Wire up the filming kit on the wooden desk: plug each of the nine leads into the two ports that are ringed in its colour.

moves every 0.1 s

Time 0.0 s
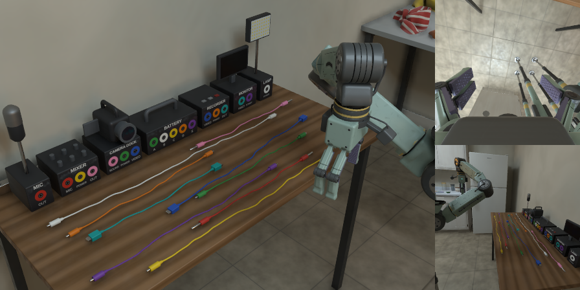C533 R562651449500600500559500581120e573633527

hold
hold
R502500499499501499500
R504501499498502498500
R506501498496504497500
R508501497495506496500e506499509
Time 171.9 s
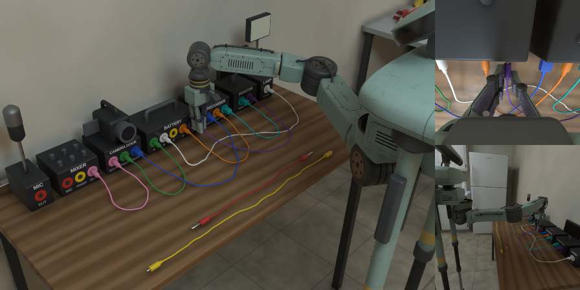C533 R489714603500600500572500570013e578663587

R496500504
R496500504
R496500505
R495500505
R495500505
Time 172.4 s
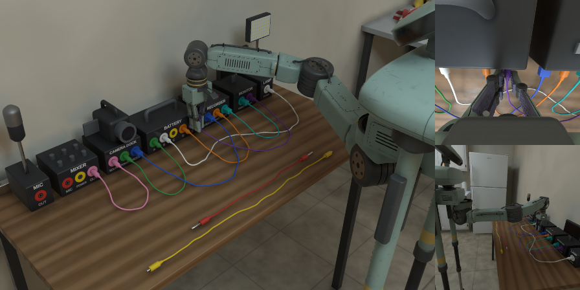C533 R487714605500600499572500570013e575663586

R494500506e494498498
R495500506e496497498
Re498498499
hold
hold
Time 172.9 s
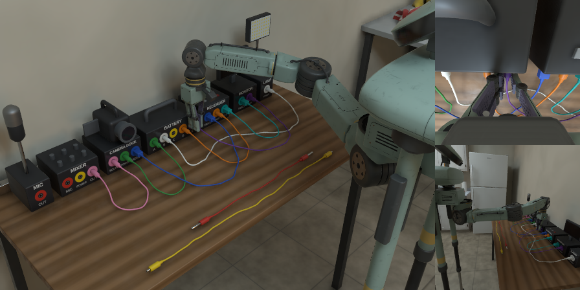C533 R486714606501600499572500570013e573663585

R499500502
R500500500501501501510
R501500500501500501509
hold
hold
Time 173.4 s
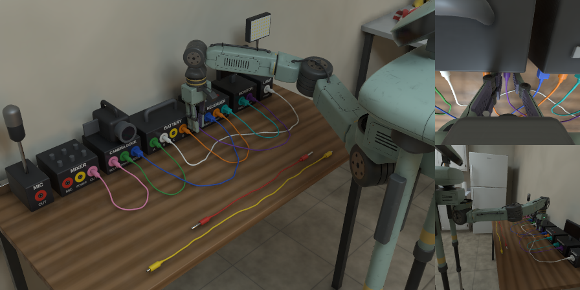C533 R487714606500600500572500570022e574663586

R500498499
R502488498
R505478495
R512474490500494500500
R520476485500487500512e521486503
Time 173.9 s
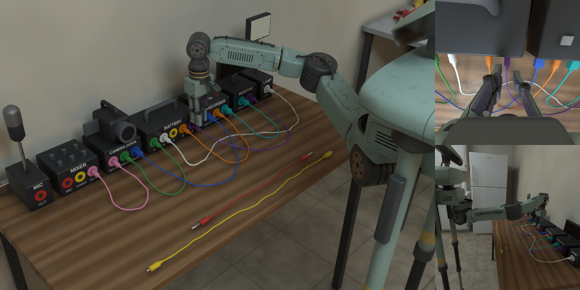C533 R490705603500600500568500574022e577659586

R527480483500483500500e529487504
R531485483500483500500e531492505
R533489484499483499500e533495504
R534491485499483499500e533495503
R535492485499483499500
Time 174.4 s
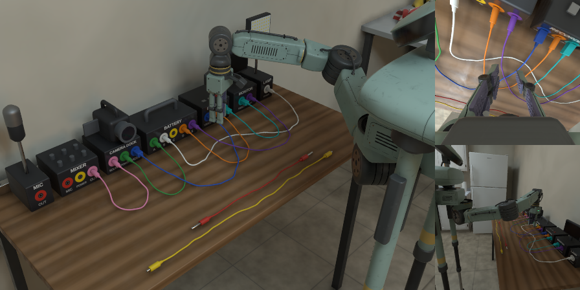C533 R507698594500600501542500591034e594655588

R535494486499484500500
R533497487499484500500
R532498488499483499500
R524498491500485499500
R516499494500488499500e515500499
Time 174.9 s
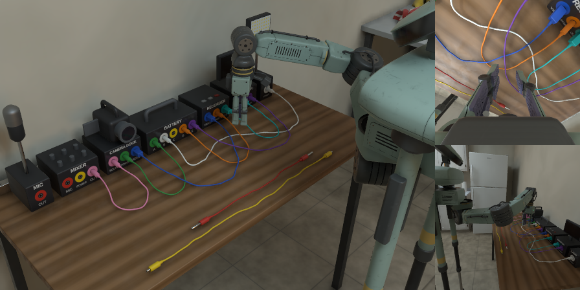C533 R522696588499600501515499599034e609657588

R508500497499493499500
hold
hold
R500501500500500500500
R500500500
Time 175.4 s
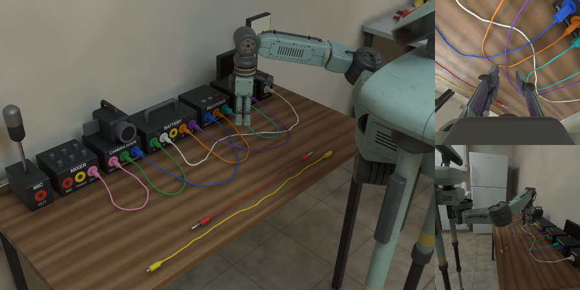C533 R523697587500600500511500599034e611656588

B500501500
B500504500
B500509500
B499513500
B499517500
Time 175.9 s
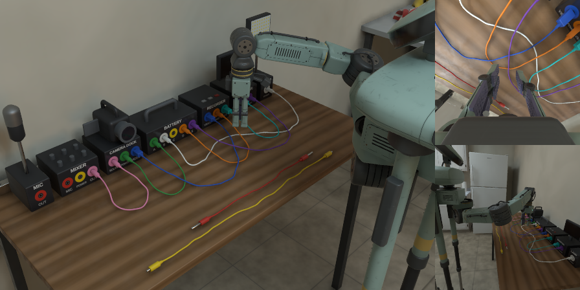C533 R520697584500600500511500599034e609656586

B499521500
B499526500
B498529500
B498532500
B497535500
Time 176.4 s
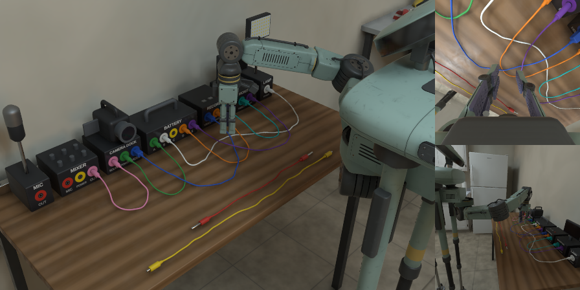C533 R510696574500600500511500599034e599656576

B497538500
B497540500
B498542500
B497543501
B497544501
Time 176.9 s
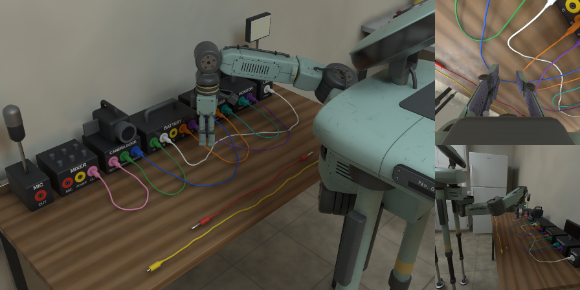C533 R494697557500600500511500599034e584656560

B497544500
B497545500
B497544500
B497544500
B498543500
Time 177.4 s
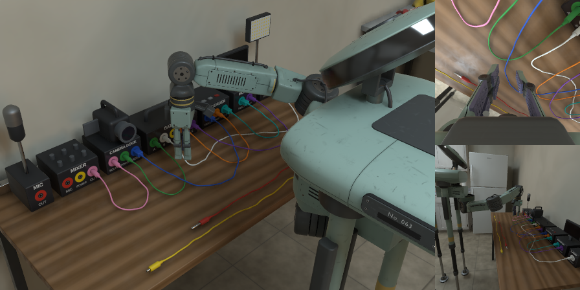C533 R479696542500600500511500599034e568656543

B498541500
B498539500
B497536500
B497533500
B498530500
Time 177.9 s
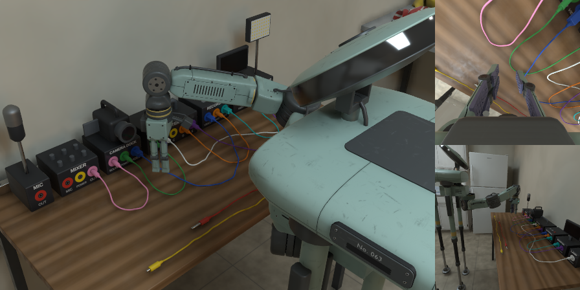C533 R464696526500600500511500599034e553656529

B499526500
B499523500
B499519500
B499515500
B499510500
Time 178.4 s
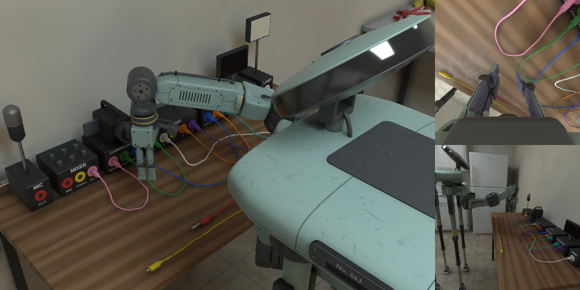C533 R457697519500600500511500599034e545656520

B499505500
hold
hold
hold
hold
hold
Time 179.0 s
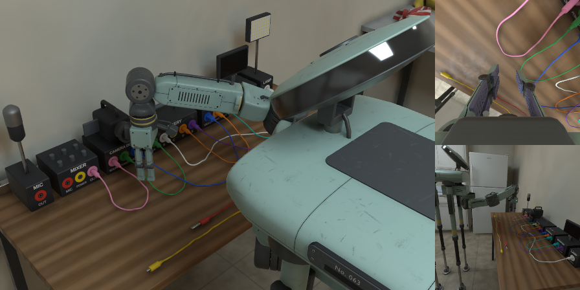C533 R457697518500600500511500599034e545656520

R508502497500493500500e510494497
R517504493500486500500e519491495
R527505490500483500500e528497495
R533508488500483500500e533505495
R536510486500483500500
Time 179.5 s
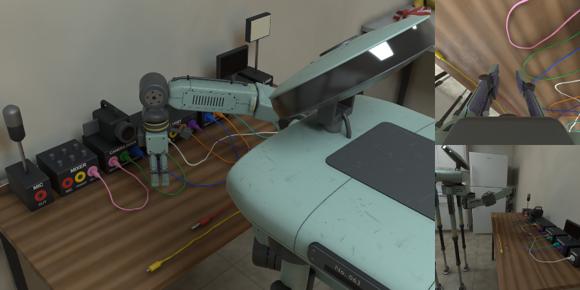C533 R467699514500600500488500599034e555655517

R537511485500482500500
R536512486500482499500e536503489
R535515487499483499500e537497485
R534517487499483499500
R533520487499482500500
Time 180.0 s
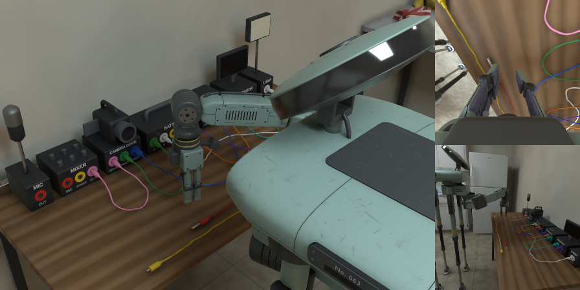C533 R486706507500600500457500590034e575659511

R527521489500482500500
R521522492500483500500
R514520495500485499500
R507516498500488499500e505511498
R502508499500493499500e500503500
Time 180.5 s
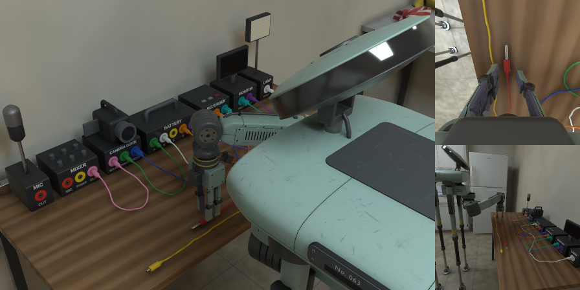C533 R495717503500600500433500574034e585670507

Re500499500
hold
hold
R500504500500501500489
R500509500
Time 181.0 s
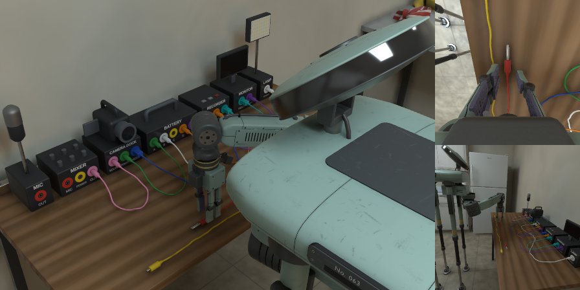C533 R495718503500600500432500573033e585670507

R500513500
R500513501
R500509500
hold
hold
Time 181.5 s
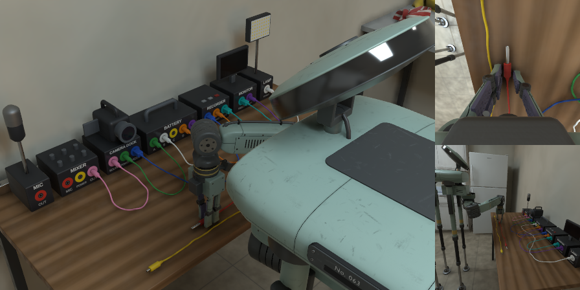C533 R495723503500600500432500573023e585673508

R500500500500500500477
hold
hold
hold
hold
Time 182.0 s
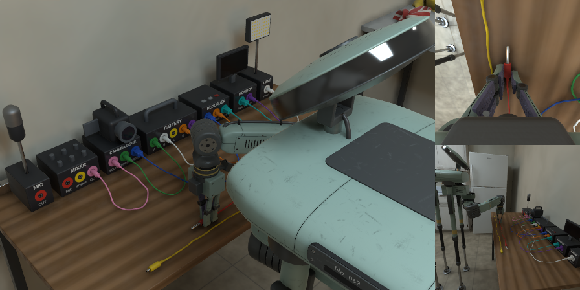C533 R495723503500600500432500573013e585673508

hold
hold
hold
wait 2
R500494500
R499488500500501500500
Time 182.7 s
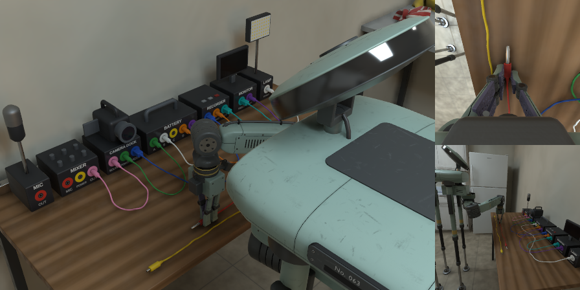C533 R495722503500600500432500573013e585673508

R495482499500507500500
R488479497499513500500e489480505
R475477495500517500500
R464480493500518500500
R456484493500518500500
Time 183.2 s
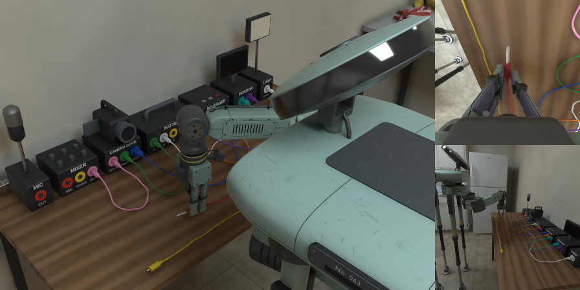C533 R486711501501600500451500587013e574662512

R453488492500518501500e452479514
R451491492500518501500e451480511
R451494493500518501500e450481507
R451496494500518501500e451486505
R451497495500518501500e451488502
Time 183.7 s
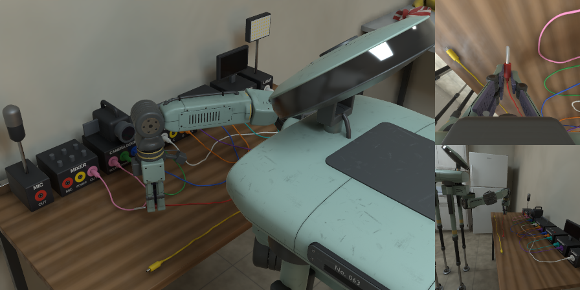C533 R460707497501600500482500598013e548652518

R450498495500518501500e452490500
R450499496500519501500e451491497
R451501498500518501500
R451502499501518501500
R451503500501518501500
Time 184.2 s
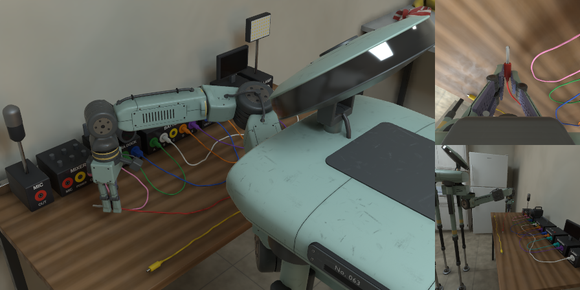C533 R434706496500600499515501599013e522649517

R450504502501518501500e454500489
R451506504500518501500e456502487
R451507506500518501500e456506486
R452510510500518501500e457509485
R454511514501519501500
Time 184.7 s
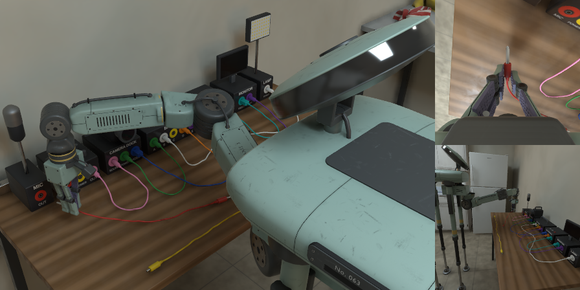C533 R408709498500600499547501589013e497651510

R462511516501519501500
R472510515501517501500
R483508513500515501500
R490506510500512500500
R496504507500507500500
